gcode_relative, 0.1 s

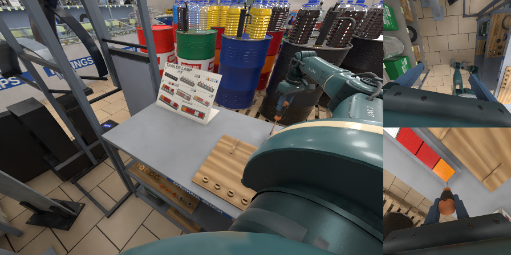R 278 -764 205, -1 -1 -100, 33 95 -1, 31. L 400 361 462, 0 -1 -100, 0 -100 1, 110. Base. Head -40 40. Camera 94 -54 583, 58 -49 -65, -64 -77 0

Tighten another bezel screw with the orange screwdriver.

T1 G91 G1 X0.1 Y0.2 Z3.0 A0.2 B0.4 C1.4 S21.4
